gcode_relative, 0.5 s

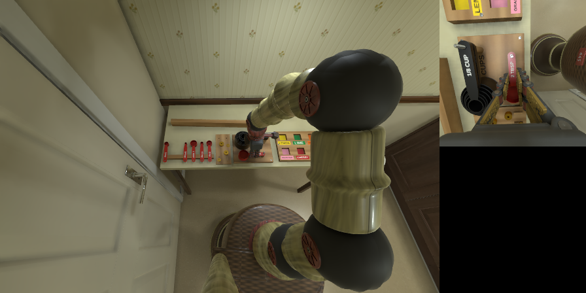R 440 65 56, 1 -11 -99, -99 -11 1, 17. Camera 40 199 866, 46 4 -89, 10 -100 0

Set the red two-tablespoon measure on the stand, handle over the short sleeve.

G91 G1 X0.0 Y0.2 Z-6.3 A0.0 B0.0 C0.0 S28.3
